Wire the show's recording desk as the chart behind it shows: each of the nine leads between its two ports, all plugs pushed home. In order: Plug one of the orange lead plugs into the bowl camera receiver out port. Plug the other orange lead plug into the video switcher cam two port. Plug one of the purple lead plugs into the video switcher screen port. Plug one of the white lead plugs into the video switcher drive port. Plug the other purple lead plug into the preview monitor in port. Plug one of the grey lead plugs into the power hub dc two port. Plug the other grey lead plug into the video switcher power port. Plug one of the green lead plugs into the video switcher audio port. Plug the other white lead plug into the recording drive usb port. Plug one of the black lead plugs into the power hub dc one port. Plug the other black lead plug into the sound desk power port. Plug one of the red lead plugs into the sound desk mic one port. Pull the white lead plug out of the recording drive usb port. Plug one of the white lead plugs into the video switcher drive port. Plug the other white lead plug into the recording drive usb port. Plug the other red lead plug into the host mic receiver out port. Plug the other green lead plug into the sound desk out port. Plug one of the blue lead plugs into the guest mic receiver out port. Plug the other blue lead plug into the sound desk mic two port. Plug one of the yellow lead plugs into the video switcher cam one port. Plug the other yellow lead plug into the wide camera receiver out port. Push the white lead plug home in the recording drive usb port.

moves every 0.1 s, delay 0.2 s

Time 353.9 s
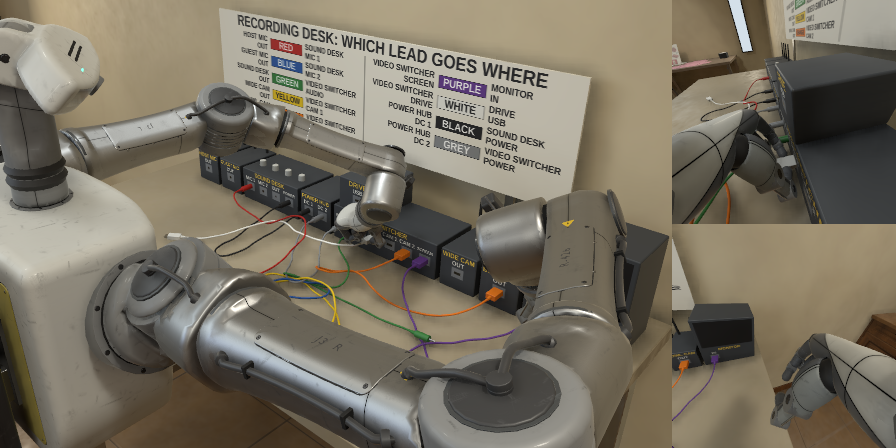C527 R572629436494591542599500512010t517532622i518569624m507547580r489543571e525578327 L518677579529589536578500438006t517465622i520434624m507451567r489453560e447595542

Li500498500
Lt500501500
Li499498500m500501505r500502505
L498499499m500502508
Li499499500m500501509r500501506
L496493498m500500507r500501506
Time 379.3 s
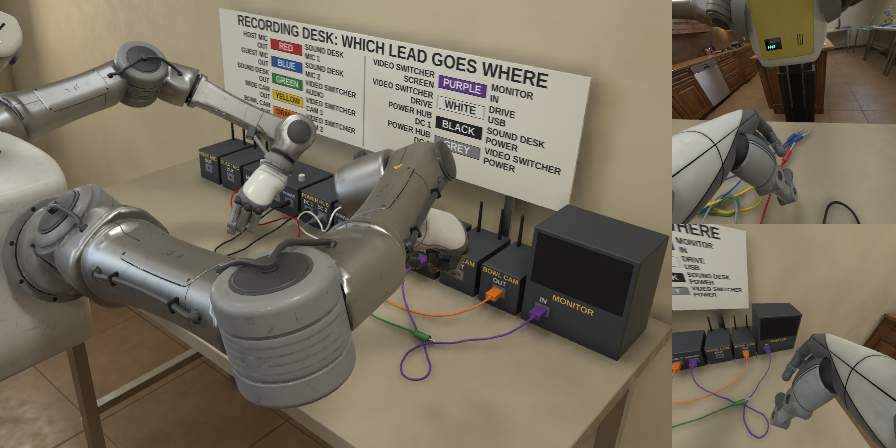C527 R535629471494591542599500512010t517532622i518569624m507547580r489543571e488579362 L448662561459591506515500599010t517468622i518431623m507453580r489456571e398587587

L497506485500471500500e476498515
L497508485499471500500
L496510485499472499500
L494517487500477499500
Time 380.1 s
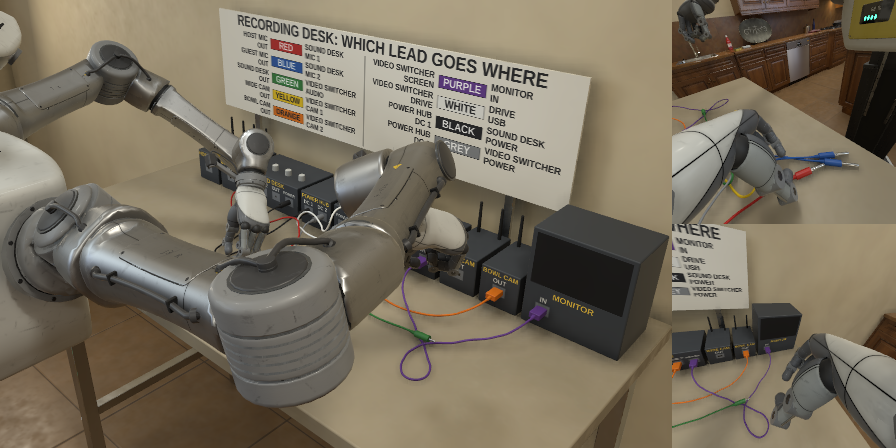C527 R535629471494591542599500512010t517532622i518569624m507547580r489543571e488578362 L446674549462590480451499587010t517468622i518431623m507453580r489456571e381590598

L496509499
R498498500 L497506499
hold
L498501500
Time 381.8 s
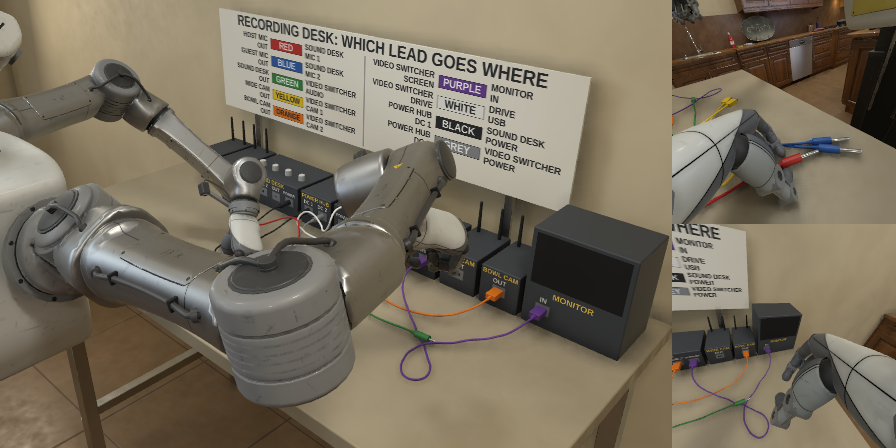C527 R535629471494591542599500512010t517532622i518569624m507547580r489543571e489578362 L443686548463590479451501587010t517468621i518431623m507453580r489456571e381598598

Lt500501501
hold
Lt500500501i500501501
Lt500496501i500504501
hold
Lt500496500i500505500
Lt501495500i501505500
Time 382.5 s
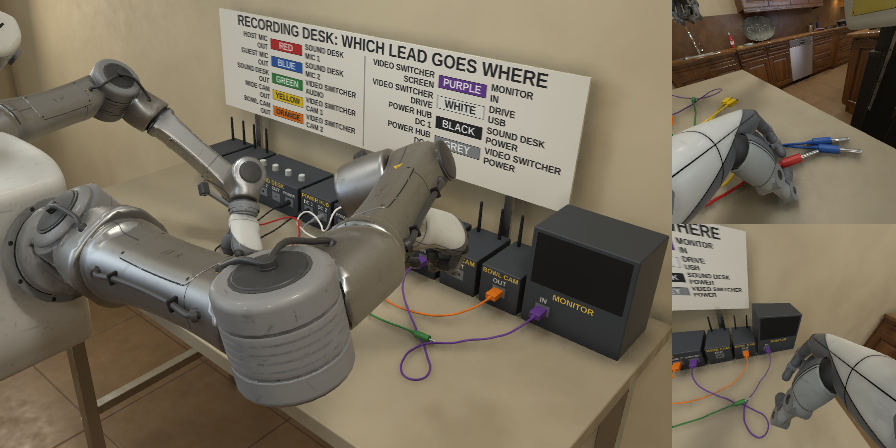C527 R535629471494591542599500512010t517532622i518569624m507547580r489543571e489578362 L443686548463591479451501587005t517465622i518434624m507453580r489456571e381598598

Li501505500
Lt500501500i500500501
Lt501492498i501508497m500500499r500500499
Lt501484494i502515492m500500496r500500497
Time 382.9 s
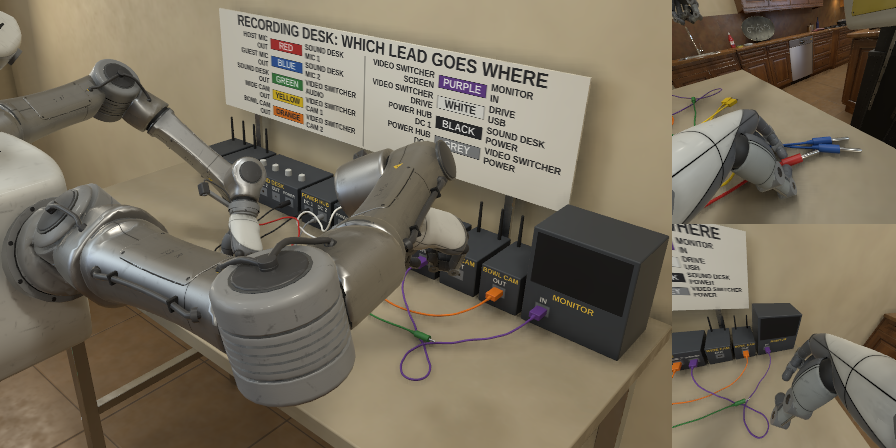C527 R535629471494591542599500512010t517532622i518569624m507547580r489543571e489578362 L443686548463590479451501587001t518463622i519437624m507453580r489456571e381599598

Lt502479491i504520488
Lt502480492i504519489m500500496r500500497
Lt502480492m500500497r500500497
Lt502481493m500500497r500500497
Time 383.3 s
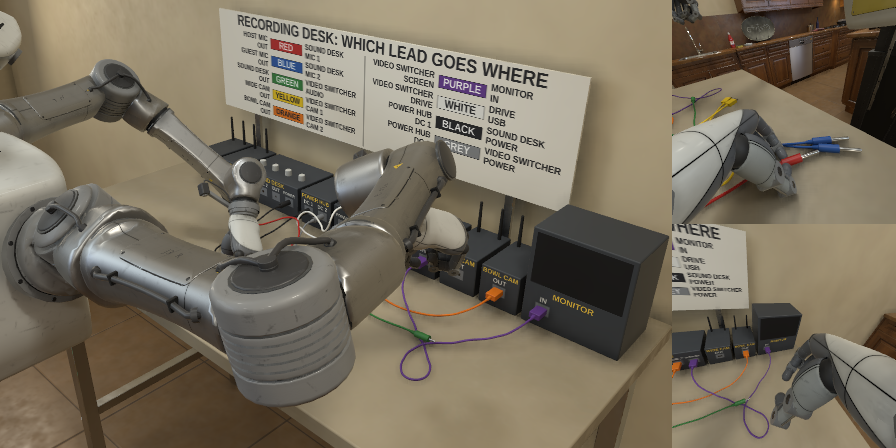C527 R535629471494591542599500512010t517532622i518569624m507547580r489543571e489578362 L443686548463590479451501587000t518461621i519439622m507453576r489456568e381599598

Lt502481492m500500497r500500497
Lt502481492m500500497r500499497
L498500500t502481492m500500497r500499497
L498493500t502481492m500500497r500499497
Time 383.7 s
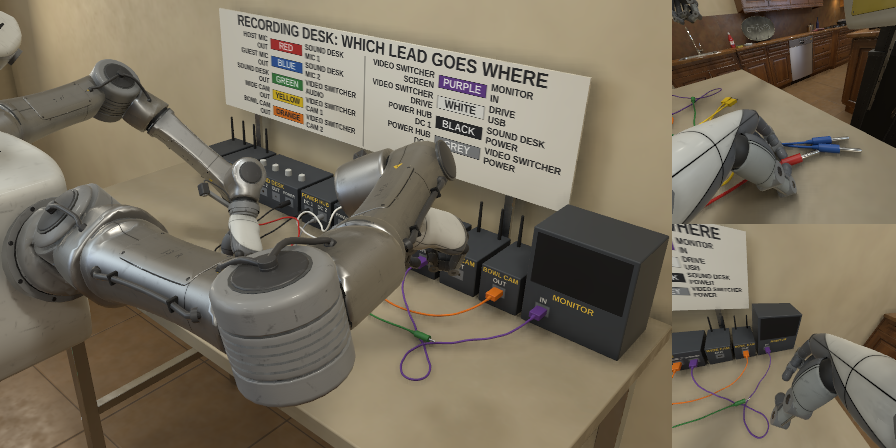C527 R535629471494591542599500512010t517532622i518569624m507547580r489543571e489578362 L443686548463590479451500587000t518461621i519439623m507453572r489456564e381599598

L498484500t502481492m500499497
L498472500t501486495i502514493r500499498
L497464502500502500500t500492497i501509496m500499498
L492464512500510500500t501491497r499499499
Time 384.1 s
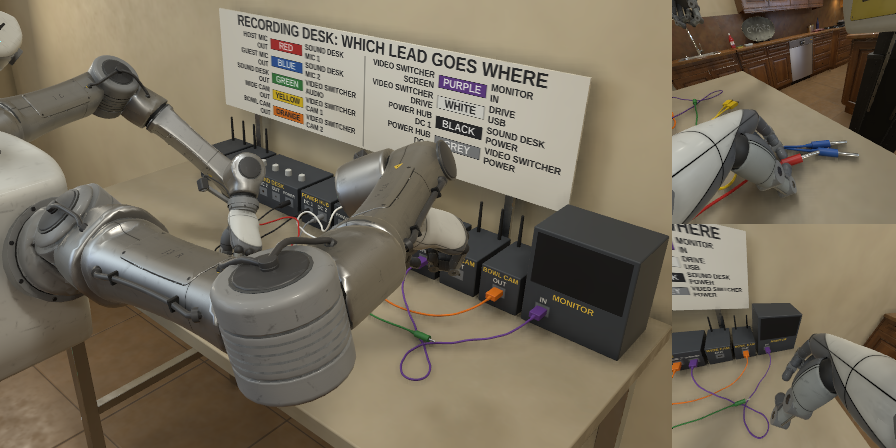C527 R535629471494591542599500512010t517532622i518569624m507547580r489543571e489578362 L443681548463591479451500587000t518461621i519439623m507452568r489455561e379594599

L487470524500518500500t501489496i502511494
L482478534500525500500t501486495i503513493
L478484539500529500500t501484494i503515492
L477487540500531501500t501482493i503517491
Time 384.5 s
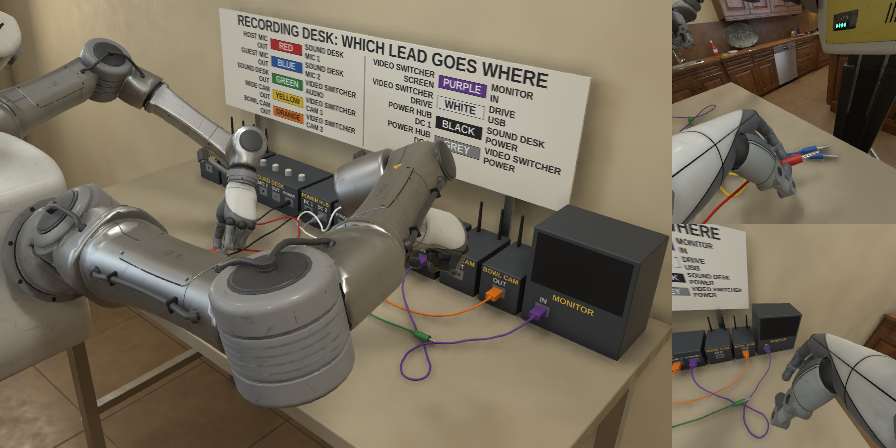C527 R535629471494591542599500512010t517532622i518569624m507547580r489543571e489578362 L438668556460591488472501596000t518461622i519438623m507452567r488454560e378587599

L477488540501531501500t502481492i503519489
L477488540501532501500t502481492e511490493
L476488540501532501500t502480492i502519489e509489494
L476488540501532501500t502480491e506488495
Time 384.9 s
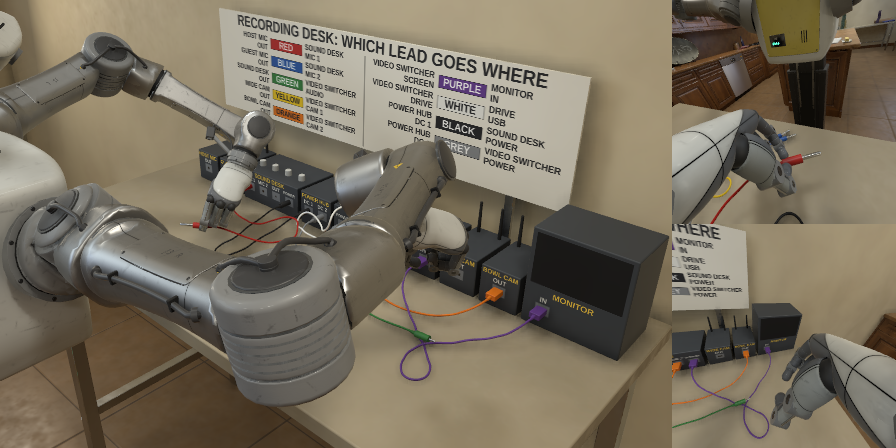C527 R535629471494591542599500512010t517532622i518569624m507547580r489543571e489579362 L429663574460591506515500599000t518460622i520439623m507452567r488454560e380583597

L476488541501531501500t502480491
L476488541501531501500t502480491
L476490541501531501500t502480492
L476492541501532501500t503480492
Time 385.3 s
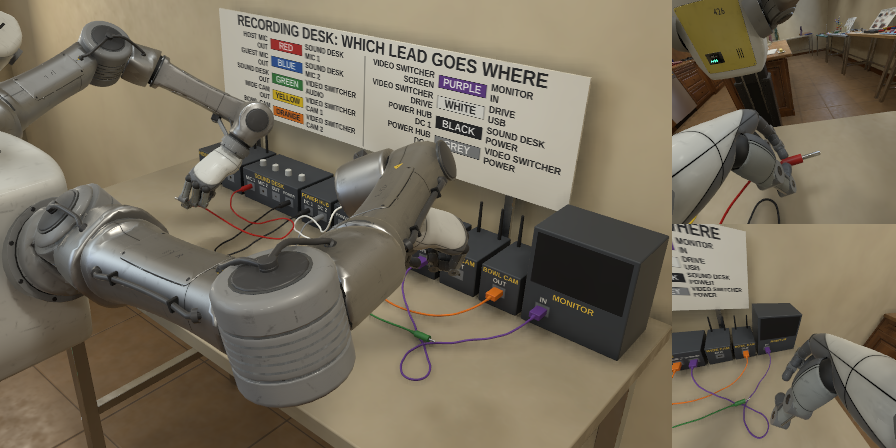C527 R535629471494591542599500512010t517532622i518569624m507547580r489543571e489578362 L420658591466591523556500583000t518460622i520439623m507452567r488454560e379577596

L476494542501532501500t503480491
L477497542501531501500t503480491
L478500542501531501500t503481491e486487501
L478502543501531501500t503481491e483486501
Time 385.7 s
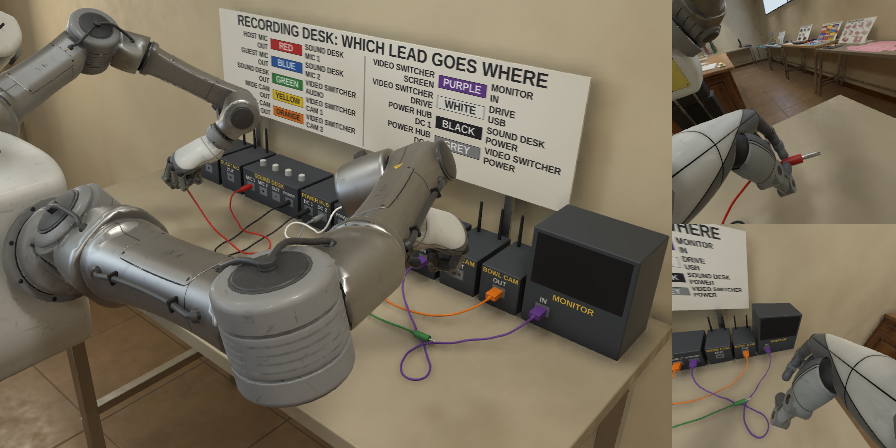C527 R535629471494591542599500512010t517532622i518569624m507547580r489543571e488578362 L411656609479591535586500551000t518460622i520439623m507452567r488454560e373572597

L479504543501531500500t503481491
L479506543501531500500t503481491
L480508544501531500500t503481491
L480511545501531500500
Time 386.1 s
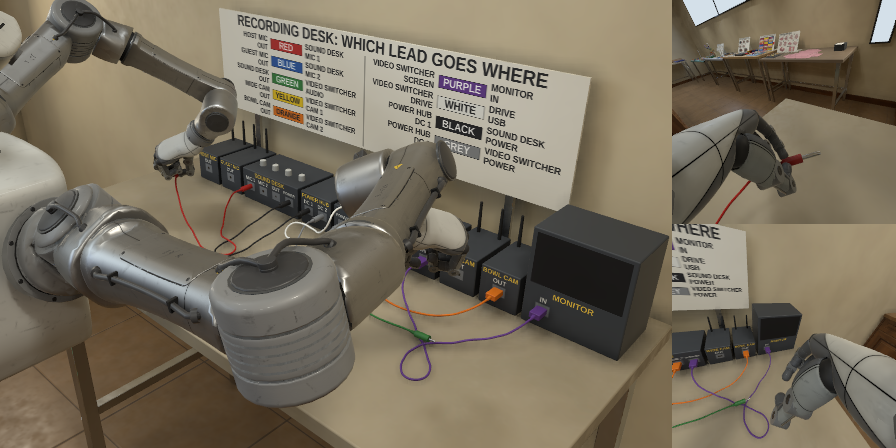C527 R535629471494591542599500512010t517532622i518569624m507547580r489543571e488579362 L404658627497591541600500509000t518460622i520439623m507452567r488454560e363566598

L481513545501531500500
L481514545501532500500
L481514546501531500500e458511507
L484515546501529500500
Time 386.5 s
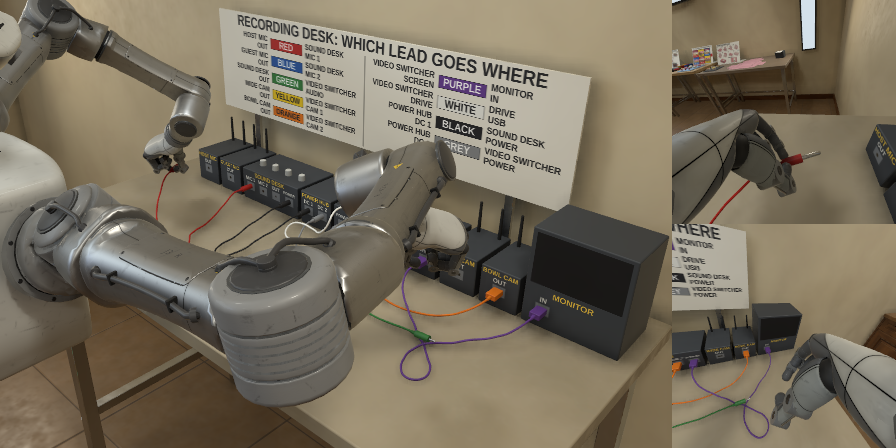C527 R535629471494591542599500512010t517532622i518569624m507547580r489543571e488579362 L398663646514591539594500466000t518460622i520439623m507452567r488454560e350566601

L489518544501526499500
L500522537501518499500
L509524528501509500500
L514520520
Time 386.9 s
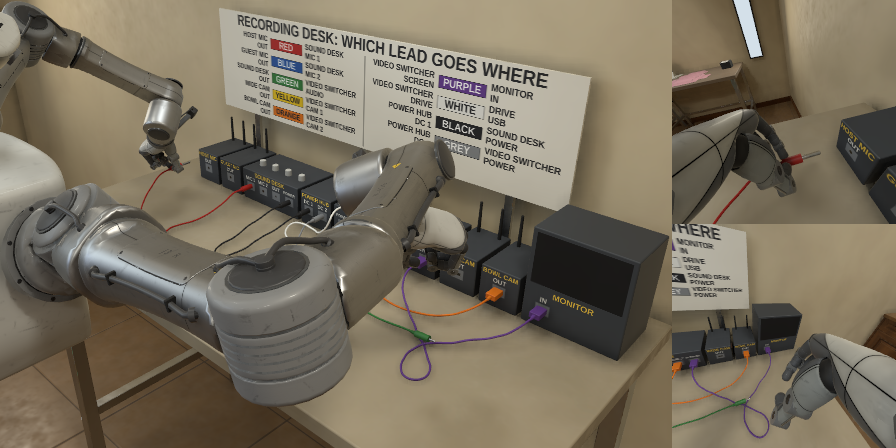C527 R534629471495591542599500512010t517532622i518569624m507547580r489543571e489579362 L394671663527591532576500436000t518460622i520439623m507452567r488454560e339572603

L513515514
L509509509500501499500
L505505507
L503502505t503483493i502518490
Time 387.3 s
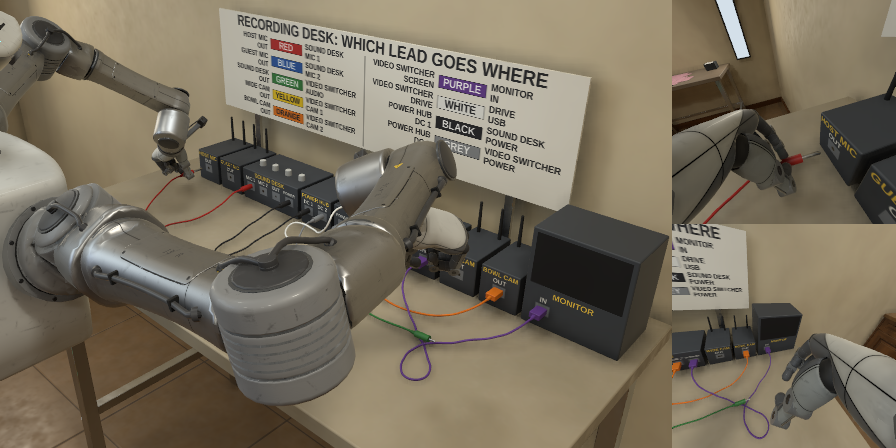C527 R535629471494591542599500512010t517532622i518569624m507547580r489543571e489579362 L400678670528591531575500434000t518460622i520439623m507452567r488454560e345579605

L502501503t503488496i501512494r500499500
Lt503492497i500509496
Lt503492497
Lt503491497
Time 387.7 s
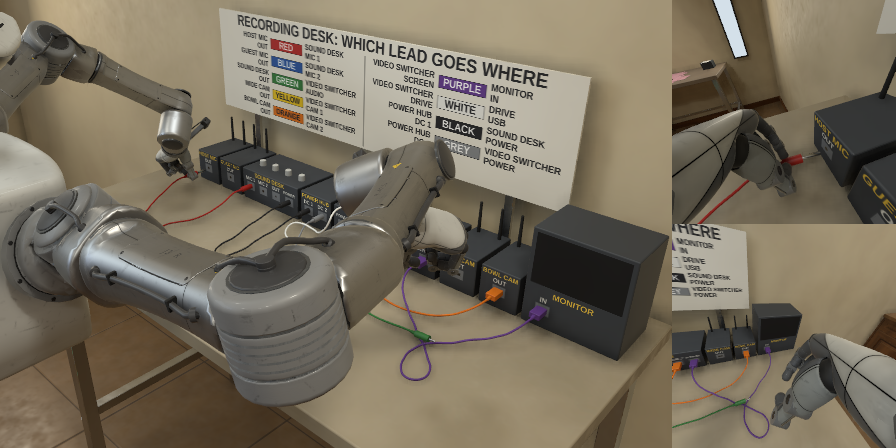C527 R535629471494591542599500512010t517532622i518569624m507547580r489543571e489579362 L401678671528591531574499433000t518460622i519438624m507452567r488453560e347580605

Lt503491497
hold
Lt503491496
hold
L502499502501499499500
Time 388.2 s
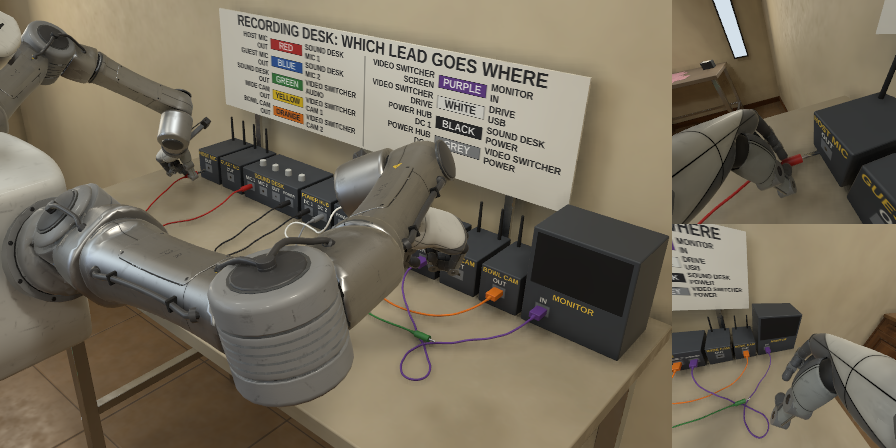C527 R535629471494591542599500512010t517532622i518569624m507547580r489543571e488579362 L401678671528591531574500433000t518461622i519438624m507452567r488453560e347580605

L504498504502499499500t503491497
L505497505502500499500
L505498505
L503499503
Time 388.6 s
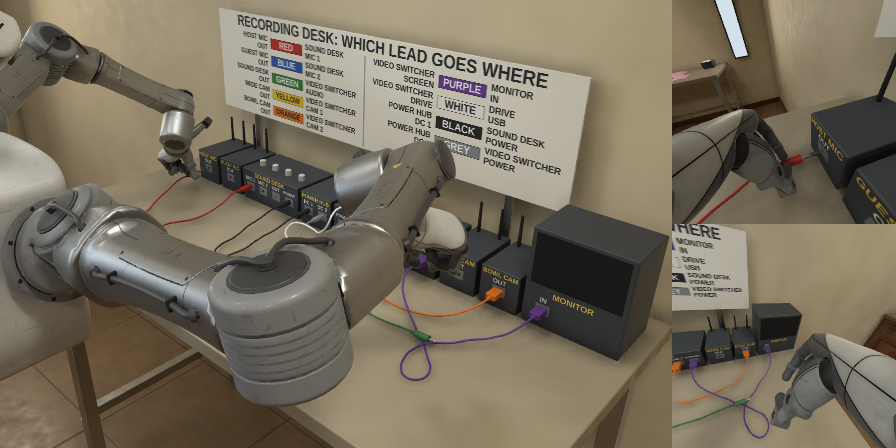C527 R535629471494591542599500512010t517532622i518569624m507547580r489543571e488579362 L403678673529590533575500434000t518461622i519438624m507452567r488453560e348581605

L501499502
hold
L499499500
hold
